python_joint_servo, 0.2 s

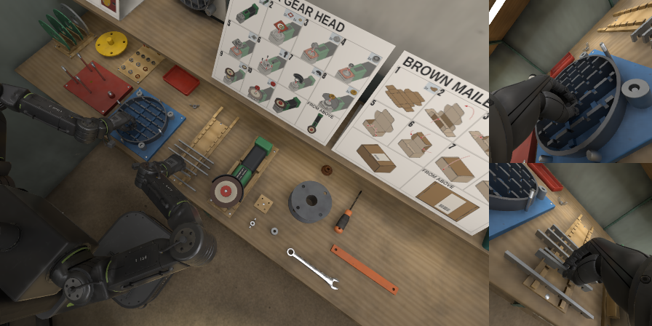R joints 114 41 -121 128 56 -66 96, 473 -114 56, 0 0 -100, 100 3 0, 0, tips 12 34 104, 20 45 106, 5 45 105, -8 35 47, -18 35 42. L joints 108 49 -122 128 36 -65 98, 505 155 42, 18 0 -98, -98 1 -18, 0, tips 13 -33 104, 20 -45 105, 6 -45 105, -9 -36 47, -18 -35 43. Torso joints 613. Base. Camera 346 -504 1013, 29 18 -94, 57 -82 2
right.servo_j([1.994, 0.715, -2.113, 2.235, 0.969, -1.150, 1.672])
right.gripper.move(0.000)
right.move_thumb(0.012, 0.034, 0.104)
right.move_index(0.020, 0.045, 0.106)
right.move_middle(0.005, 0.045, 0.105)
right.move_ring(-0.008, 0.035, 0.047)
right.move_little(-0.018, 0.035, 0.042)
left.servo_j([1.892, 0.853, -2.135, 2.241, 0.634, -1.139, 1.703])
left.gripper.move(0.000)
left.move_thumb(0.013, -0.033, 0.104)
left.move_index(0.020, -0.045, 0.105)
left.move_middle(0.006, -0.045, 0.105)
left.move_ring(-0.009, -0.036, 0.047)
left.move_little(-0.018, -0.035, 0.043)
torso.move(0.613)
base.move(0.000, 0.000, 0.000)

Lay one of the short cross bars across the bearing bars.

right.servo_j([2.009, 0.692, -2.084, 2.174, 1.030, -1.016, 1.462])
right.move_thumb(0.018, 0.070, 0.080)
right.move_index(0.015, 0.023, 0.094)
right.move_middle(0.004, 0.028, 0.094)
right.move_ring(-0.008, 0.035, 0.048)
left.servo_j([1.893, 0.854, -2.134, 2.244, 0.635, -1.142, 1.703])
left.gripper.move(0.001)
left.move_thumb(0.013, -0.032, 0.104)
left.move_index(0.020, -0.047, 0.105)
left.move_middle(0.006, -0.047, 0.105)
